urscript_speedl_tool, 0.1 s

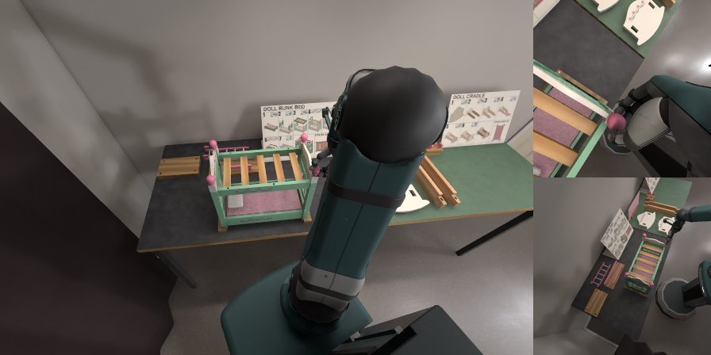R 173 557 504, -60 80 1, 80 60 -1, 22, tips 13 28 124, 21 67 125, 4 64 125. Base. Camera 895, 0 77 64, 100 0 0

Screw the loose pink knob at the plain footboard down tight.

speedl(in_tool([-0.003, 0.002, -0.001, -0.01, 1.35, 1.75]), a=5)
rq_move(236)
set_thumb([0.016, 0.007, -0.007])
set_index([0.000, 0.000, 0.000])
set_middle([0.000, 0.000, 0.000])
set_base([0.000, 0.000, 0.00])
